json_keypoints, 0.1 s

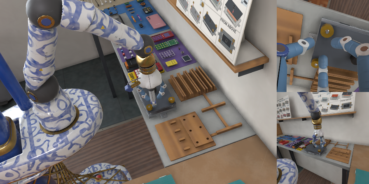R 423 -107 935, 0 -1 -100, 35 94 -1, 32, tips 0 -25 147, 21 12 146, -20 12 146. Base. Camera 189 -841 1695, 18 72 -68, 91 -38 -17
{"arm": {"points": [422.3, -105.3, 1054.5, 413.5, -131.5, 934.8, 431.8, -82.4, 934.2], "thumb": [0.0, -24.7, 146.6], "index": [21.0, 12.4, 146.2], "middle": [-20.2, 12.1, 146.4]}, "base": [0.0, 0.0, 0.000]}

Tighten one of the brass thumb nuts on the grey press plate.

{"arm": {"points": [448.0, -107.9, 1057.1, 449.9, -136.1, 937.5, 447.2, -83.0, 936.7], "thumb": [0.0, -24.4, 146.5], "index": [20.8, 12.2, 146.0], "middle": [-21.2, 12.1, 146.4]}}
